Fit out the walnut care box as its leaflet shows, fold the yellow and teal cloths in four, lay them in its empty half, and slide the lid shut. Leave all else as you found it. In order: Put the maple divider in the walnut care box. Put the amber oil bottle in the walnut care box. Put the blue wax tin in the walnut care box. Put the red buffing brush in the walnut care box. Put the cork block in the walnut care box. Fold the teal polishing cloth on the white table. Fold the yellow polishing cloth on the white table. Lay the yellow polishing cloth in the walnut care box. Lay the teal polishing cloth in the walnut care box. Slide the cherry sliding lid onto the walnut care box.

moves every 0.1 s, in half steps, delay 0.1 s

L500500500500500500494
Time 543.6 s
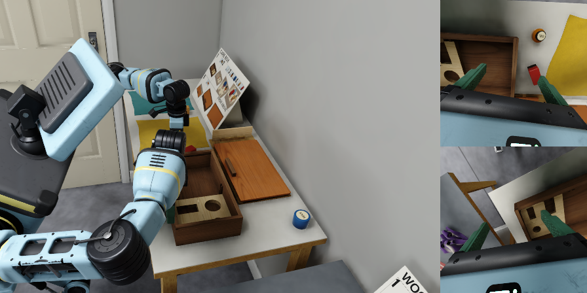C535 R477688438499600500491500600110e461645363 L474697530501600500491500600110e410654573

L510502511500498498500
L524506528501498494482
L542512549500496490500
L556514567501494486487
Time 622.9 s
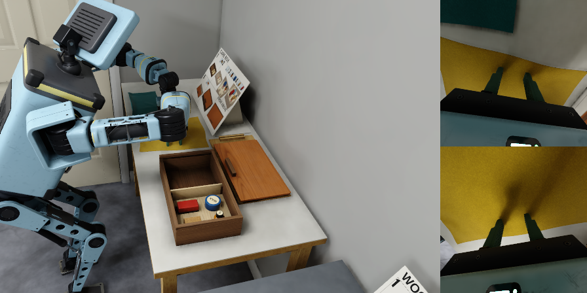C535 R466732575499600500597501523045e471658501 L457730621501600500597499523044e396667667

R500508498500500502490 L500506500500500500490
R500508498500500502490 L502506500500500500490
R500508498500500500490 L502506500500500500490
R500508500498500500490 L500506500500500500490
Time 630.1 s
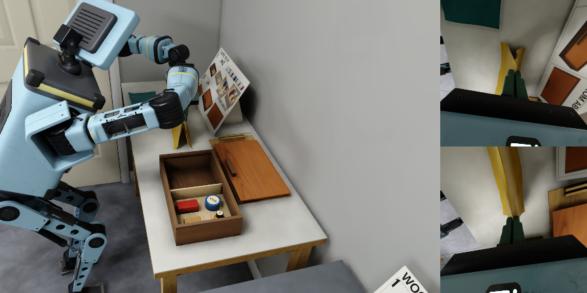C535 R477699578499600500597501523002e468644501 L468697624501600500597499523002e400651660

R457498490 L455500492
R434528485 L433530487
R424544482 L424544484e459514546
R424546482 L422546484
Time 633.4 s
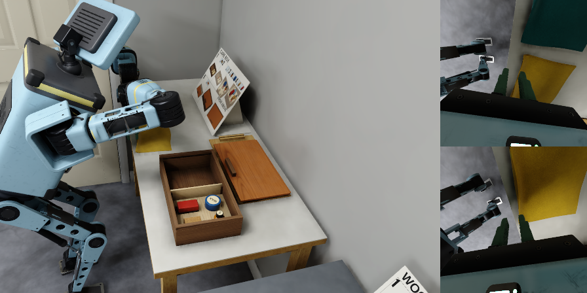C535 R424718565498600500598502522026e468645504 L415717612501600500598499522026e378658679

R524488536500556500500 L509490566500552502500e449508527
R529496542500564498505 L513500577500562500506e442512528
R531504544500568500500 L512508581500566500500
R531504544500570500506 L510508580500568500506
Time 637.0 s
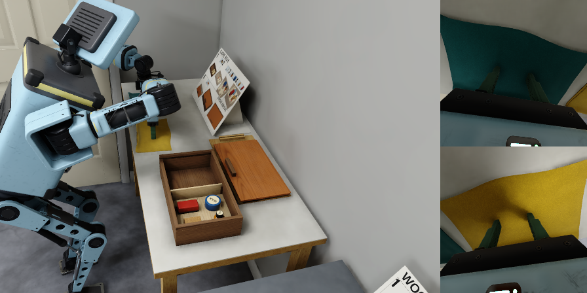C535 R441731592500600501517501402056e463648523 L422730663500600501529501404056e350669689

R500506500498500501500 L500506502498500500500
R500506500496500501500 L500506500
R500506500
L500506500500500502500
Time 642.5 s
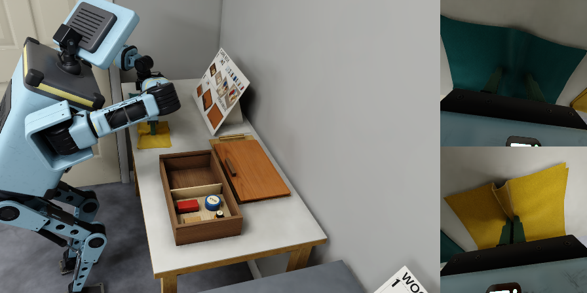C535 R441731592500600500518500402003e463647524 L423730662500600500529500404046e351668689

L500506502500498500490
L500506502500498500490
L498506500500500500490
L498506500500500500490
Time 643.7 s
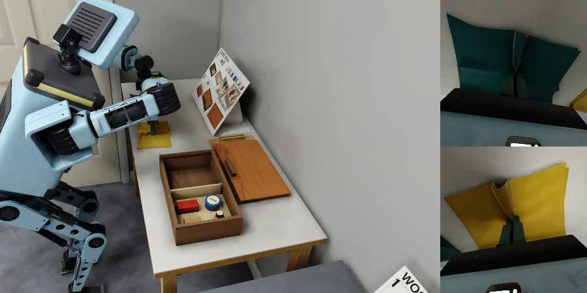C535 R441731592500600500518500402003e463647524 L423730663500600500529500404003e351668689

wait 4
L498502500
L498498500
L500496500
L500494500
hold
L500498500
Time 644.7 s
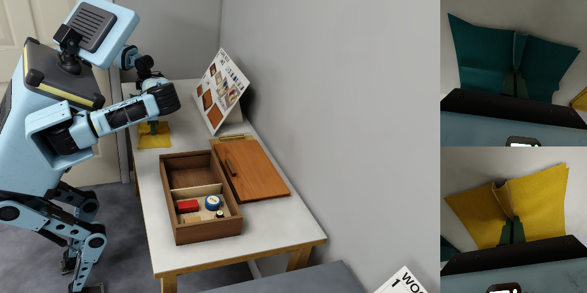C535 R441731592500600500518500402003e463647524 L423729662499600500529500404003e351668689

hold
hold
R500480500 L500480500
R500458500 L500460500
R500446500 L500450500
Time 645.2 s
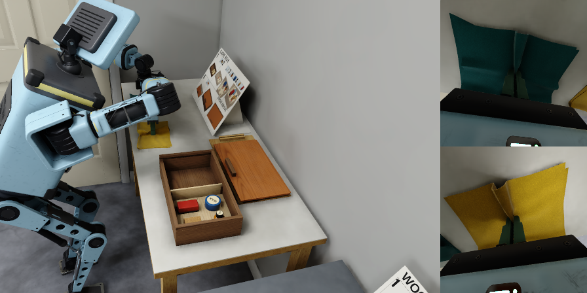C535 R441728592500600500518500402003e463645523 L423726662500600500529500404003e350667689

R498444500 L500444500
R500434500e491462488 L502432500500500500500e500472498
R500422498e487454487 L502422500e500466498
R500412498e487458485 L500414500e502468499
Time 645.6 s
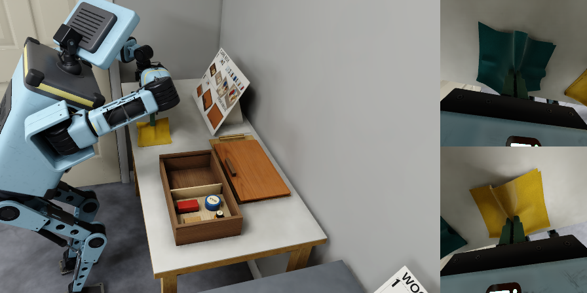C535 R441717592500600500518500402003e462640521 L423715662500600500529500404003e350663689

R500410500e487462487 L500412500e509470498
R500410500 L502412500e510466494
R500408500 L502412500
R500410500 L500414500
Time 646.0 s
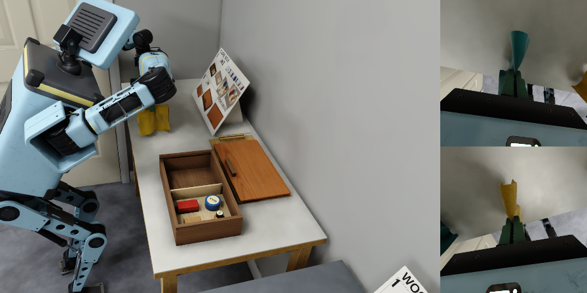C535 R441695592500600500518500402003e458629517 L423694662500600500529500404003e352655688

R500412500 L500416500
R498426500 L500430500
R498446500 L500448500
R500470500 L500472500
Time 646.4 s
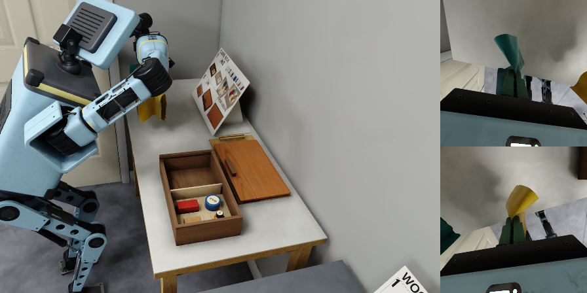C535 R441679592500600500518500402003e455624516 L422679662500600500529500404003e354650687

hold
hold
hold
hold
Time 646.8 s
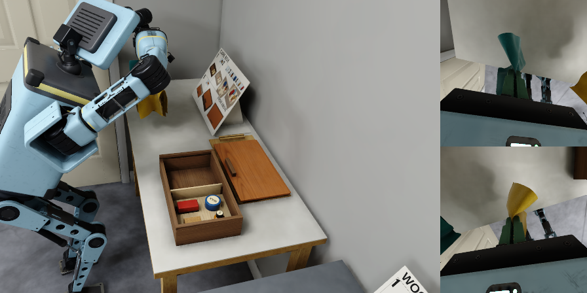C535 R441675592500600500518500402003e454623516 L422675662500600500529500404003e355649686

hold
hold
hold
hold
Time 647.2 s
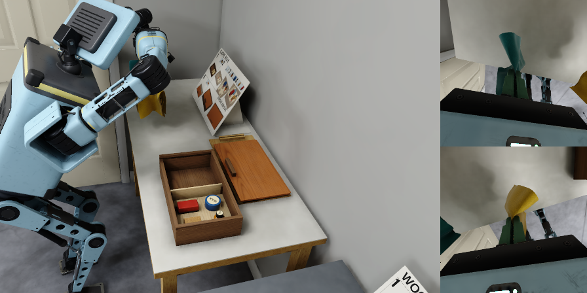C535 R441675592500600500518500402003e454623516 L422675662500600500529500404003e355649686

hold
hold
hold
hold
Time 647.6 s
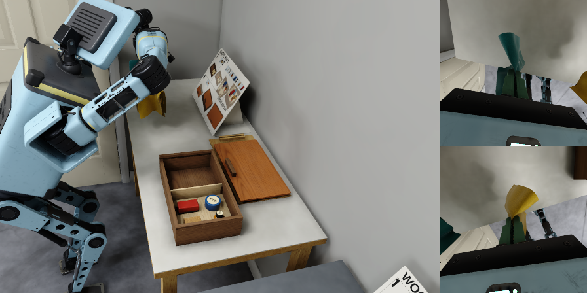C535 R441675592500600500518500402003e454623516 L422675662500600500529500404003e355649686

hold
hold
hold
hold
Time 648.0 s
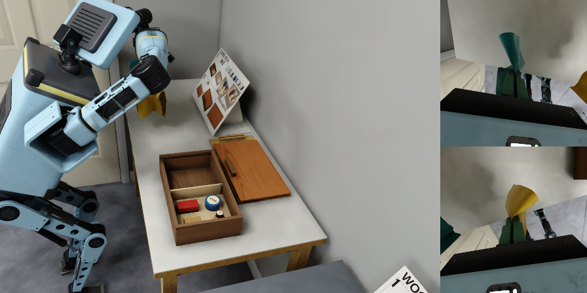C535 R441675592500600500518500402003e454623516 L422675662500600500529500404003e355649686

hold
hold
R511502480
R525502456
R540502433500498500500e528516433 L502500500
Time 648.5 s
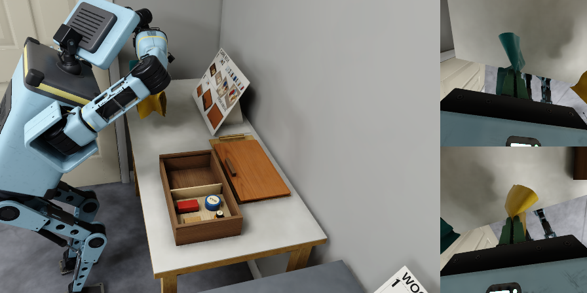C535 R442675591500600500518500402003e455623515 L422675663500600500529500404003e355649686

R548504419e535530420
R554506410500498500500
R554504408500496500500
R553504406
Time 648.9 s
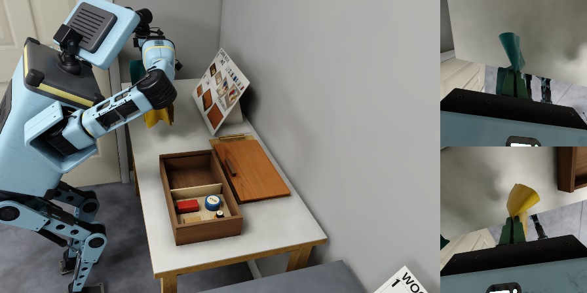C535 R452676575500600500519500402003e462628498 L423675663500600500529500404003e355649686

R553504406498498500500
R555504406498498500500
R555504406
R552506407500496500500e487522415
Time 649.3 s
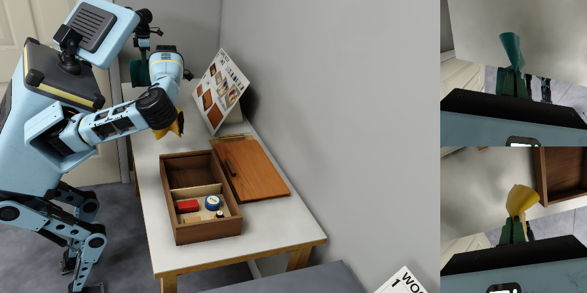C535 R463677554500600500521500402003e463633478 L423675663500600500529500404003e355649686

R554506408
R555504406
R552504407498498500500
R551504411498496500500
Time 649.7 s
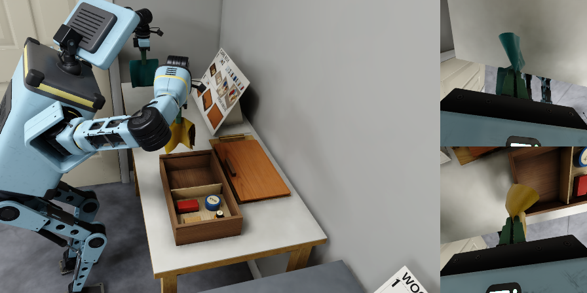C535 R475678534500600501523501403003e460639460 L423675663500600500529500404003e355649686

R548504417
R538502433e479512458
R527502453e484506472
R514500476
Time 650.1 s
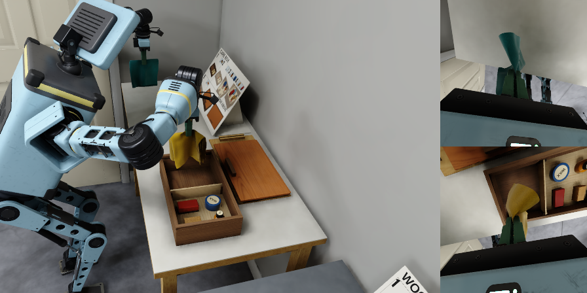C535 R485679517499600500525500403003e456644448 L423675663500600500529500404003e355649686

hold
hold
hold
hold
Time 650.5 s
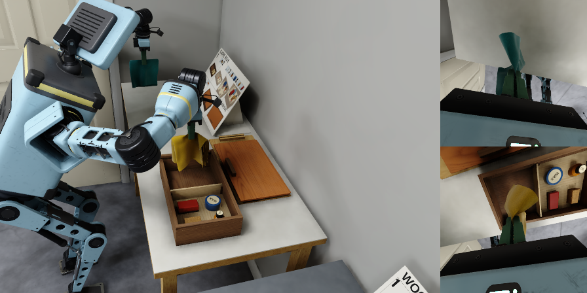C535 R487679514500600500525500403003e455645446 L423676663500600500529500404003e355649686

R500500500500498500500
hold
hold
hold
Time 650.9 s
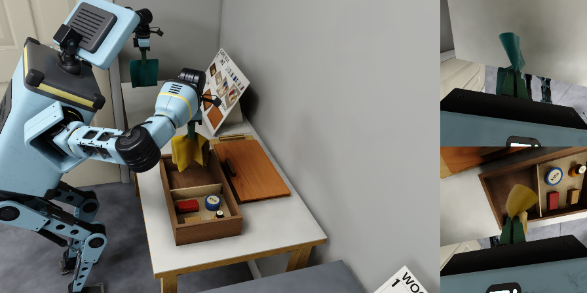C535 R487679514500600500526500403003e455645446 L423675663500600500529500404003e355649686

hold
hold
hold
hold
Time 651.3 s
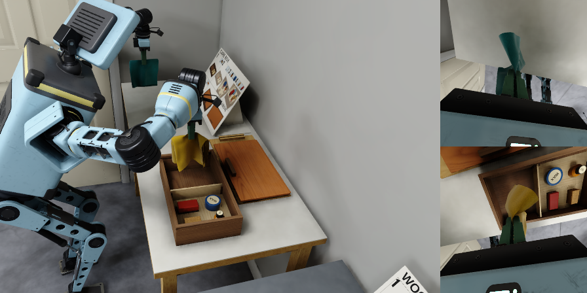C535 R487679514500600500526500403003e455645446 L423675663500600500529500404003e355649686

hold
hold
hold
hold
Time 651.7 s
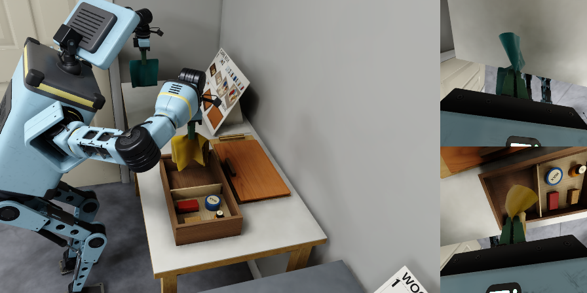C535 R487679514500600500526500403003e455645446 L423675663500600500529500404003e355649686

hold
hold
hold
hold
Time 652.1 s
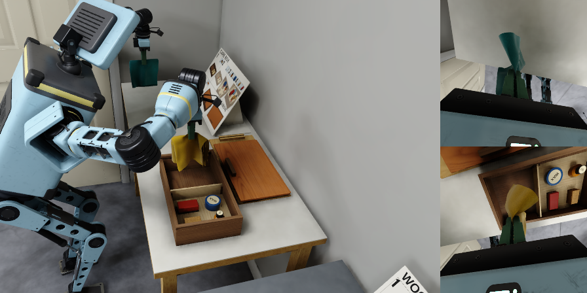C535 R487679514500600500526500403003e455645446 L423675663500600500529500404003e355649686

hold
hold
hold
hold
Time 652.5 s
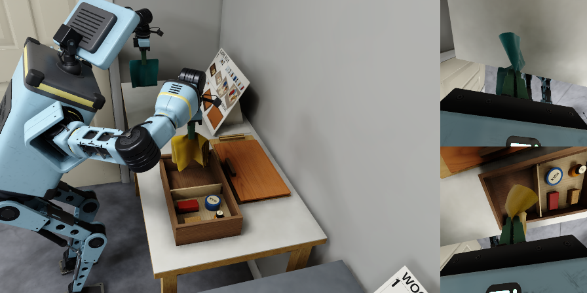C535 R487679514500600500526500403003e455645446 L423675663500600500529500404003e355649686

hold
hold
R499518514
R496536528
R493552539
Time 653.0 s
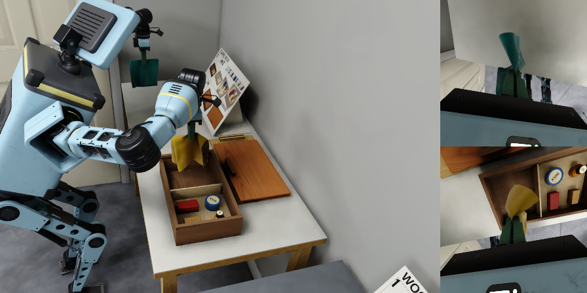C535 R487680515500600500526500403003e456645447 L423675663500600500529500404003e355649686

R492556541
R492560541
R494562536
R496562516
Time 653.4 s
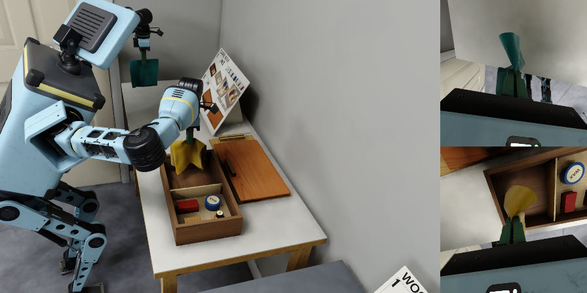C535 R485692523500600500526500403003e459648451 L423675663500600500529500404003e355649686

R501562494e499522487
R509556469e488522471
R513550454e482526461
R514548448e479526458
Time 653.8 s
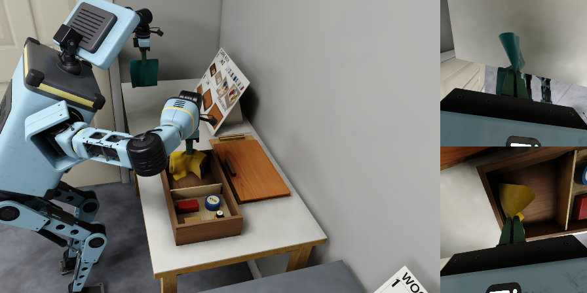C535 R486705523500600500526500403003e460653450 L423676663500600500529500404003e355649686

R512552447e478522462
R512552447e478522464
R514550448e477526466 Le496494499
R513548452
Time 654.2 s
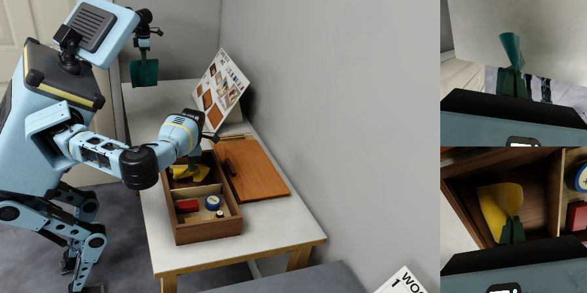C535 R488716512500600500526500403003e455658442 L423676663500600500529500404003e355649686

R512544456
R511534463
R506524473500500500519
R504512484
